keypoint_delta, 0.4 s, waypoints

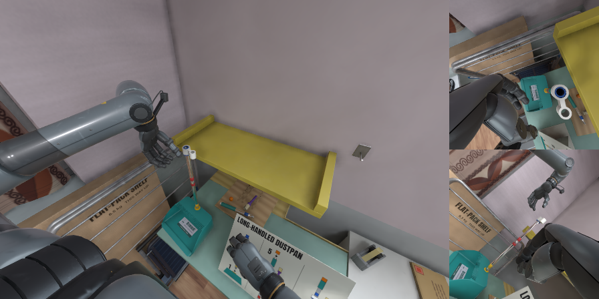R 26 552 196, -29 74 60, -53 -65 54, 0, tips 15 42 122, 24 52 125, 6 52 125, -13 51 121. L -180 354 414, 62 78 -10, 74 -62 -27, 41, tips 17 -18 124, 26 -76 125, 6 -75 124, -15 -76 121. Head 29 38. Camera 1697, 0 62 79, 100 0 0

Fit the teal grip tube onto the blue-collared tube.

R499500500501499500501499500t501501500i500499500m500498499r500500500 L563647497509438428552463464t500500500i500500500m500500500r500500500
